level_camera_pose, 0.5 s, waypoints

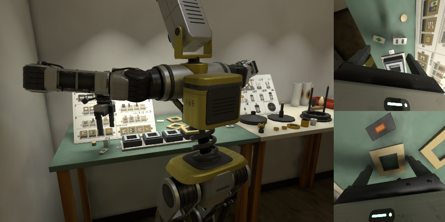R 184 402 1248, 0 100 0, -97 0 -25, 100. L -284 327 926, 0 100 0, 19 0 98, 100. Base. Camera 429, 0 26 97, 100 2 0
R546600562500600500403500475100 L429582482500600500519500598100 B500500500

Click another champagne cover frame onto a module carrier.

R546604562500600500403500474074
